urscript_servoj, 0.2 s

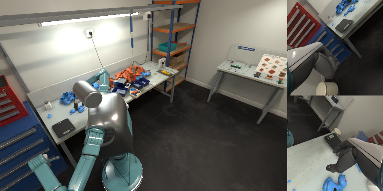R joints 16 104 -32 108 136 -40 -68, 396 -419 136, 0 1 -100, 59 81 0, 50, tips 15 15 125, 21 80 126, 4 80 126. L joints 38 60 -24 127 75 -74 -5, 432 231 167, 0 0 -100, -62 79 0, 0, tips 21 -44 80, 17 -47 124, 6 -43 75. Torso joints 253. Base. Camera -168 785 1110, -9 -80 -59, -99 11 -1
servoj([0.2802, 1.8070, -0.5558, 1.8851, 2.3702, -0.6960, -1.1918]) # right
rq_move(123) # right
set_thumb([0.015, 0.015, 0.125]) # right
set_index([0.021, 0.080, 0.126]) # right
set_middle([0.004, 0.080, 0.126]) # right
servoj([0.6607, 1.0542, -0.4233, 2.2185, 1.3161, -1.2874, -0.0842]) # left
rq_move(255) # left
set_thumb([0.021, -0.044, 0.080]) # left
set_index([0.017, -0.047, 0.124]) # left
set_middle([0.006, -0.043, 0.075]) # left
set_torso([0.253])
set_base([0.000, 0.000, 0.0000])

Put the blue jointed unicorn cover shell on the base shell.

servoj([0.2357, 1.6241, -0.4103, 1.6638, 2.2378, -0.8767, -1.2019]) # right
rq_move(50) # right
set_thumb([0.015, 0.000, 0.125]) # right
set_index([0.021, 0.093, 0.126]) # right
set_middle([0.004, 0.093, 0.126]) # right
servoj([0.6624, 1.0541, -0.4234, 2.2191, 1.3164, -1.2889, -0.0831]) # left
set_index([0.017, -0.048, 0.125]) # left
set_middle([0.006, -0.043, 0.074]) # left
set_base([0.000, 0.000, -0.0001])
